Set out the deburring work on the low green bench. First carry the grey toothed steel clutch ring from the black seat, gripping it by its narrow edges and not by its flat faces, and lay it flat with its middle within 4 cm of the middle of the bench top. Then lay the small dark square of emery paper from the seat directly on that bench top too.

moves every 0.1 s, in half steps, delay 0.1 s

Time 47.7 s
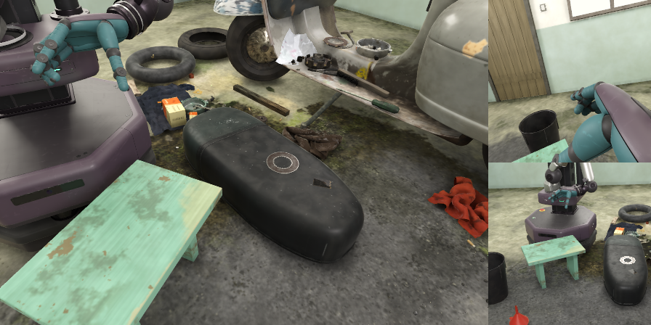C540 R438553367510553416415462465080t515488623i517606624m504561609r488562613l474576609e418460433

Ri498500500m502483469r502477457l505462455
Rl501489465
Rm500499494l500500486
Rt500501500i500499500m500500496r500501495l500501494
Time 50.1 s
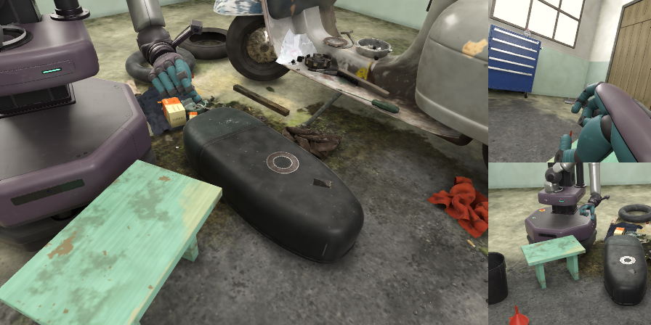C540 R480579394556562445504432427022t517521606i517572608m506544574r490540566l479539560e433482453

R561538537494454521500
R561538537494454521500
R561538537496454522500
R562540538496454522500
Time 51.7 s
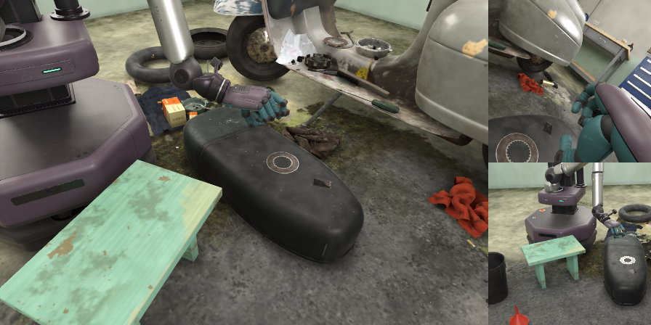C540 R520609418550587495585450486022t517521606i517572608m506544574r490540566l479539560e447497445

R536546512496466516500
R526540506497472512500e522530472
R516528504497482507500e514522482
R507516503499490504500e508514490
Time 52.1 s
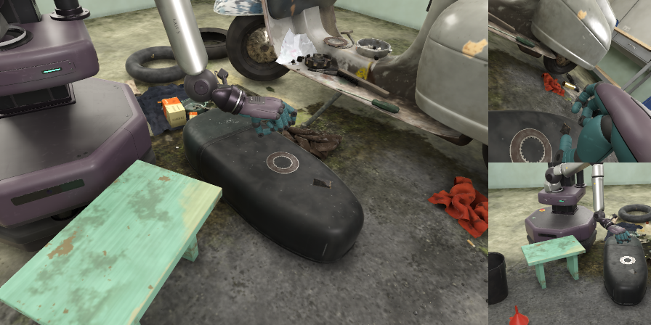C540 R525617420543590501590457501022t517521606i517572608m506544574r490540566l479539560e451502440

R502506501e503506497
R500500500e501500496
hold
hold
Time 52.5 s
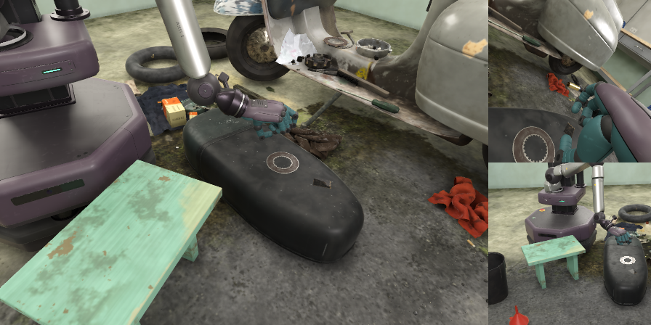C540 R525618420543590501590457503022t517521606i517572608m506544574r490540566l479539560e451503439

R511508500499500508500
R523522501500500517500
R538538502500500528500
R547552501499500534500
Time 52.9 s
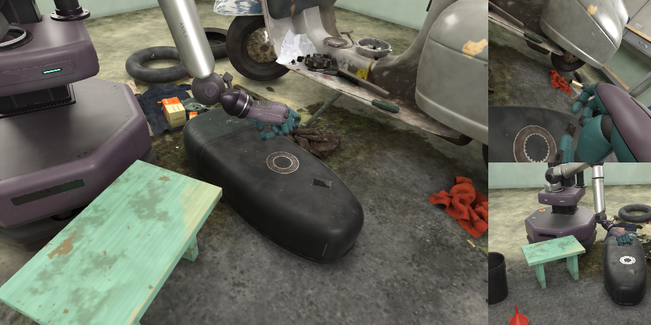C540 R528621420536593501593464503022t517521606i517572608m506544574r490540566l479539560e452503437

R551558501500500539500
R551564503499500540500
R547566501498500542500
R541568499497500540500
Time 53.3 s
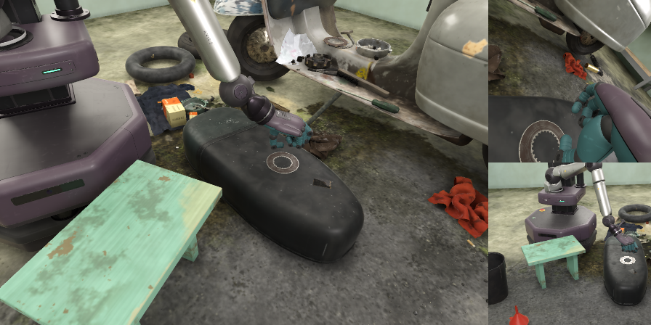C540 R535632421514599501599486504022t517521606i517572608m506544574r490540566l479539560e456509426

R532564496497502529500
R521556496
R510538497
hold
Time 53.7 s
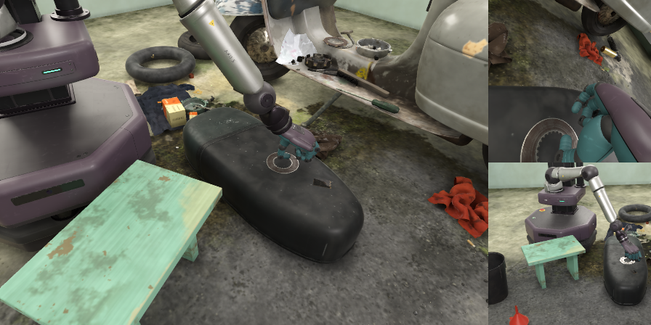C540 R539641421501600500600499503022t517521606i517572608m506544574r490540566l479539560e459519416

hold
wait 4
R499496502
hold
hold
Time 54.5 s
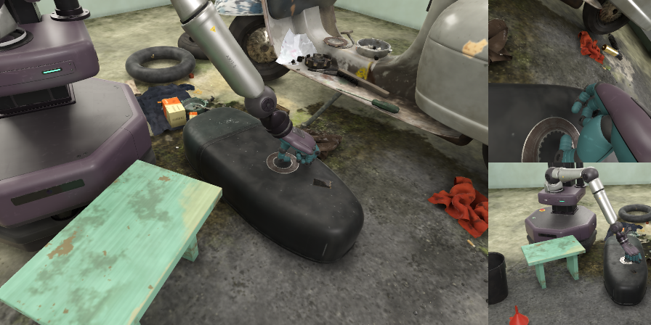C540 R539642421501600500600499503022t517521606i517572608m506544574r490540566l479539560e459519417

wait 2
R496502500500498500500
R493506501
R493510501
R495510502
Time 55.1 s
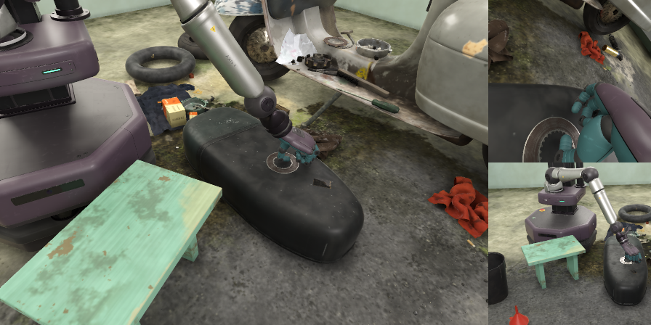C540 R538643421501600500600499504022t517521606i517572608m506544574r490540566l479539560e459520416

R497510501
R497510501
R500498500
hold
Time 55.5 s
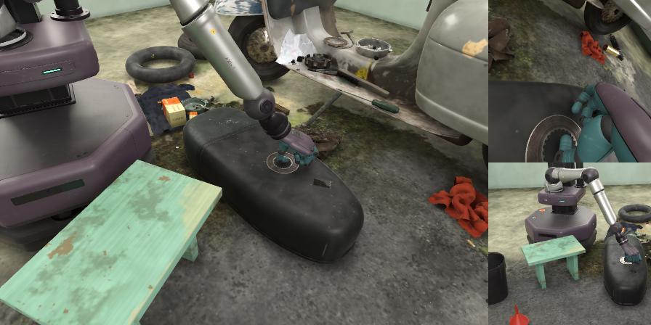C540 R538644421501600500600499504022t517521606i517572607m506544574r490540566l479539560e459520417

hold
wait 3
R497498501t500502500i500498501
Rt500505500i500495500
hold
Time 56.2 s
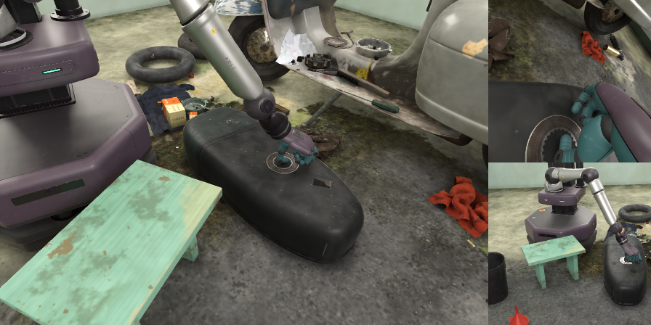C540 R538644421501600500600499504019t517523606i517570608m506544574r490540566l479539560e459520417

Ri501495500
Rt501502500i501495500
Ri501495500
Rt500502500i500495500
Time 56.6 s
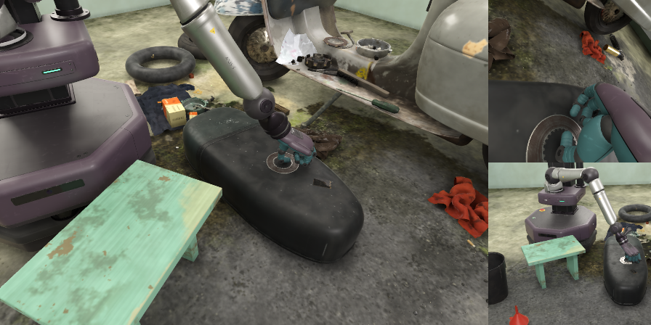C540 R538644421501600500600499504012t518527606i518564608m506544574r490540566l479539560e459520417

Rt500503500i500495500
Rt500504500i500495500
Rt500504500i500495500
Rt500502498i500497498m500500499
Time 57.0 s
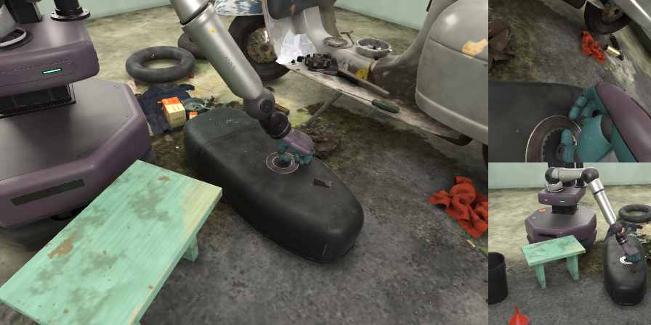C540 R538643421501600500600499504009t517529607i518561609m506544574r490540566l479539560e459520417

Rt500507497i501494496m500500497r500500497l500500498
Rt501511495i502490494l501500497
Ri502489494m500500497r500500497
Rt501511495i503487494m500500497r500500497l501501497
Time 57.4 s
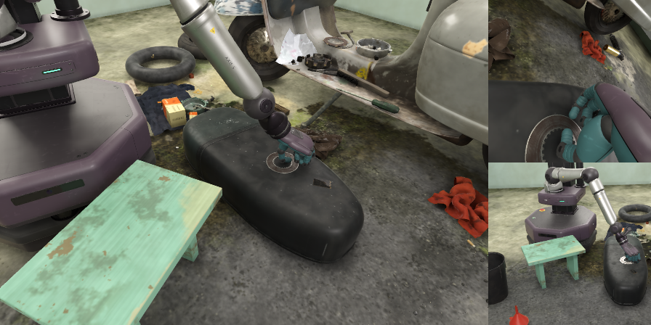C540 R538644421501600500600499504008t518530607i518561608m506544571r490540563l479539557e459520417

Rm500500497r500500497
Rm500500497r500500497l500500498
Rt499511494m500500497r500500497l500500498
hold
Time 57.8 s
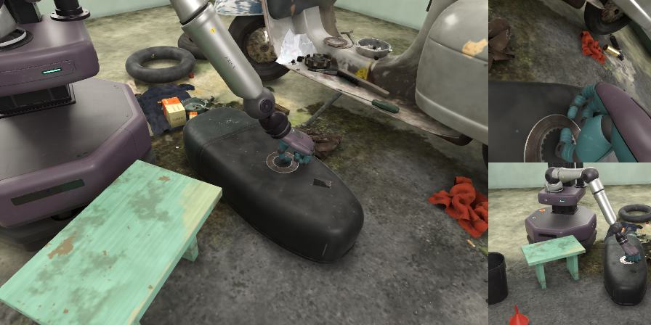C540 R538643421501600500600499504008t519530607i520561609m506544567r490540560l479540554e459520417

Rm500500497r500501497l500501498
hold
R500496500
R500492500m500501498r500501499l500501499
R498484499
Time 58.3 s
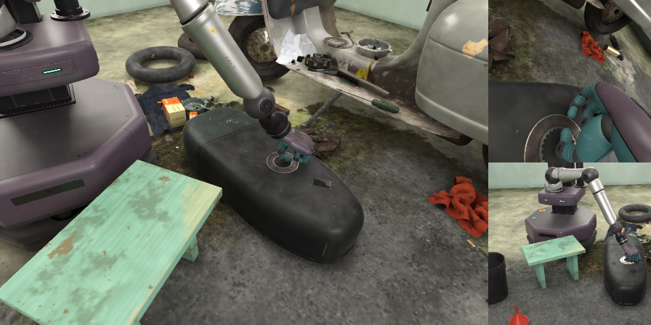C540 R538643421501600500600499504008t519530607i520561609m506544564r490541557l478541552e459520417

R498472499500500500500
R496458499r499501499
R495442496
R490428492500502496500
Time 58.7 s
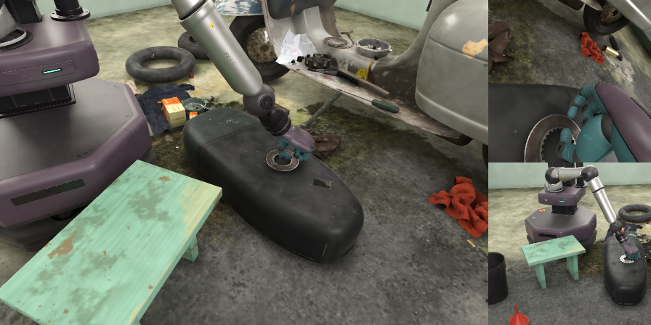C540 R538639421501600500600499504008t519530608i520561609m506545563r490542556l478542551e458515416

R483412484500504489500
R470400477500506483500
R456390465502510473500
R443388454501514466500
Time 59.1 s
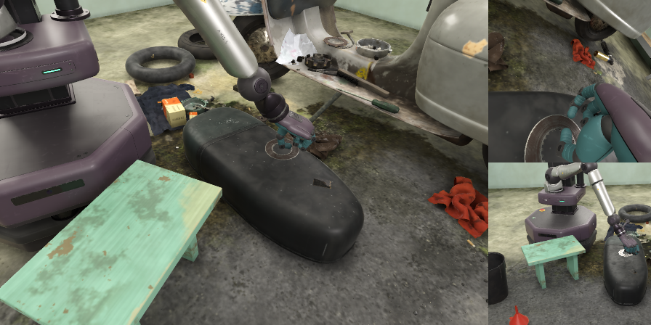C540 R535625418507600500600493502008t519530608i520561609m506545563r490542556l478542551e454501421

R432392443501518460500
R423398433501522460500
R414408423500526461500
R408418418501528466500e466454525
